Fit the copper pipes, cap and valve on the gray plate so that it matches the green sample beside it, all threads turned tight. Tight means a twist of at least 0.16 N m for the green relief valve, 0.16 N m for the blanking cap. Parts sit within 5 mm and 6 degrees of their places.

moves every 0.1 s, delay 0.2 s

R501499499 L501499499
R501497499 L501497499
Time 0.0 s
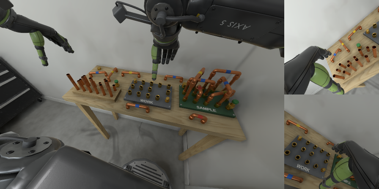C548 R515550329500600501531499595096t515488623i521606624m504606625r487607622l472604602e580514280 L415546342500600499469499405096t515512623i521394624m504394625r487393622l472396602e375532261

R501492499e498493501 L501492499e500494500
R501486499e499486501 L501485499e500486500
R501480499e499480500 L501479500e500480500
R501476499e498478500 L501474500e501479501
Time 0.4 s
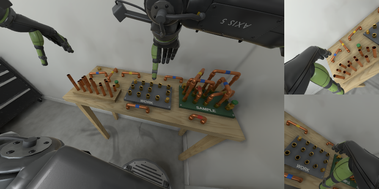C548 R515549329500600501531499595096t515488623i521606624m504606625r487607622l472604602e580514280 L415546342500600499469499405096t515512623i521394624m504394625r487393622l472396602e375533262

R501473499e497477500 L501473499e501478502
R501476499e498478500 L501476499e500480501
R501479499e499479500 L501479499e500481500
R501480499e499480501 L501479499e500481500
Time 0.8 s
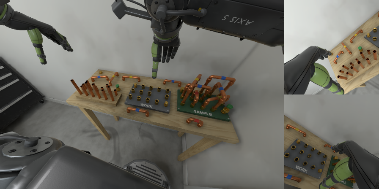C548 R514548329500600501531499595096t515488623i521606624m504606625r487607622l472604602e579514280 L415544342500600499469499405096t515512623i521394624m504394625r487393622l472396602e375533262

R501479499e499480501 L501479499e500480500
R501478499e498479501 L501477499e500480500
R501479499e498479501 L501478499e500480500
R501478498e498479500 L501478499e500480500
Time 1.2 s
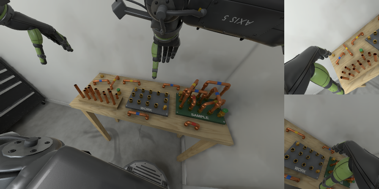C548 R515548329500600501531499595096t515488623i521606624m504606625r487607622l472604602e579514280 L415544342500600499469499405096t515512623i521394624m504394625r487393622l472396602e375533262

R501480498e498480500 L501479499e500481500
R501481499e499482501 L501481498e500482500
R501483499e499482502 L501482498e499483499
R500486498e499483502 L501486499e499484498
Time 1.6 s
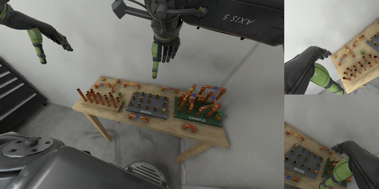C548 R515548329500600501531499595096t515488623i521606624m504606625r487607622l472604602e579514279 L415544342500600499469499405096t515512623i521394624m504394625r487393622l472396602e375533262

Re499490501 L501492499
R501498498
hold
hold
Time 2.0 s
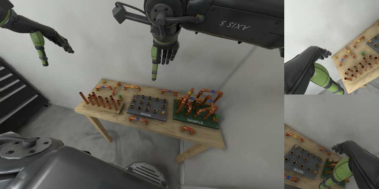C548 R514550328500600501531499595096t515488623i521606624m504606625r487607622l472604602e579513280 L415546342500600499469499405096t515512623i521394624m504394625r487393622l472396602e375532261

L501498498
hold
B500505500
B500516500
B500528500
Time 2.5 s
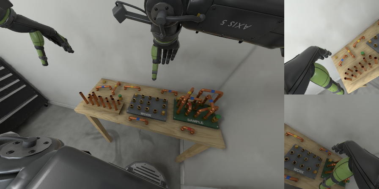C548 R515550328500600501531499595096t515488623i521606624m504606625r487607622l472604602e579513280 L415546342500600499469499405096t515512623i521394624m504394625r487393622l472396602e374532261

B500537500
B500540500
B500537500
B500527500
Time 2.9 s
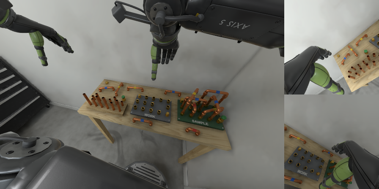C547 R514550329500600501531499595096t515488623i521606624m504606625r487607622l472604602e577513281 L414545342500600499469499405096t515512623i521394624m504394625r487393622l472396602e373533262

B500513500
hold
hold
hold
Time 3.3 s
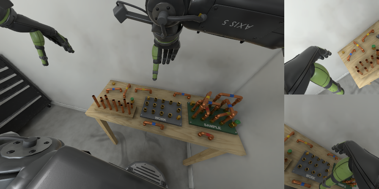C548 R516550328501600500531499595096t515488623i521606624m504606625r487607622l472604602e584513278 L416546341501600499468499405096t515512623i521394624m504394625r487393622l472396602e378532260

hold
hold
hold
hold
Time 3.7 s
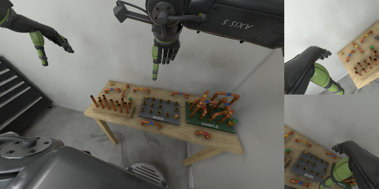C547 R514550329499600501531500595096t515488623i521606624m504606625r487607622l472604602e578513280 L415545342500600499469499405096t515512623i521394624m504394625r487393622l472396602e373532261

hold
hold
R511493499
R519486502
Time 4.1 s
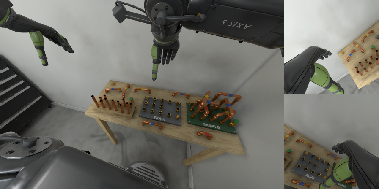C548 R515550328500600501531499595096t515488623i521606624m504606625r487607622l472604602e580513279 L415546342500600499469499405096t515512623i521394624m504394625r487393622l472396602e375532261

R529479504e516490486
R537474505500501500500e520486480
R542472504e520490481
R543472504
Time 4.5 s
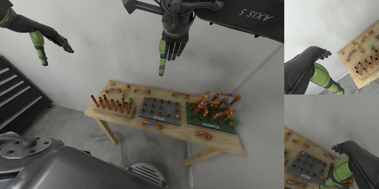C548 R522545330500600501531499595096t515488623i521606624m504606625r487607622l472604602e585511276 L415546342500600499469499405096t515512623i521394624m504394625r487393622l472396602e375532261

R542472505500501500500
R541473505
R541473505
R542473505501501500500
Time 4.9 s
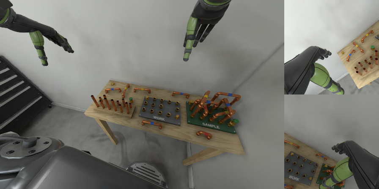C548 R542531333500600500532500595096t515488623i521606624m504606625r487607622l472604602e595508267 L415546342500600499469499405096t515512623i521394624m504394625r487393622l472396602e374532261

R542474505
R543475504
R543475505
R542475505500501500500
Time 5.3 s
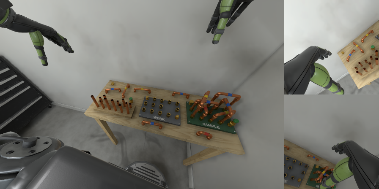C548 R558521336500600501533499594096t515488623i521606624m504606625r487607622l472604602e599508264 L415546342500600499469499405096t515512623i521394624m504394625r487393622l472396602e374532261

R539479504
R535484504500501499500
R527491503
R518497501
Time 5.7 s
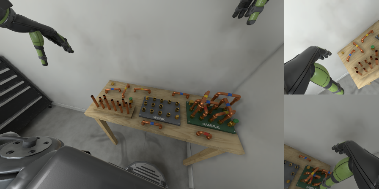C548 R576511339499600500534500594096t515488623i521606624m504606625r487607622l472604602e600507261 L415546342500600499469499405096t515512623i521394624m504394625r487393622l472396602e374532261

R510500499
hold
hold
hold
